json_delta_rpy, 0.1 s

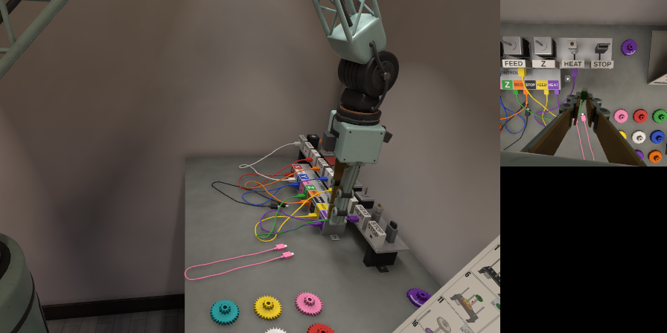R 660 -417 128, 0 -1 -100, -80 -60 1, 15. Base. Camera -18 -588 573, 75 48 -45, 56 -82 8

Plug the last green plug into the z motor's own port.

{"arm": {"position": {"x": 17.5, "y": 10.5, "z": -2.8}, "rotation": {"roll": 0.0, "pitch": 0.0, "yaw": 1.9}, "grip": 0.00}}
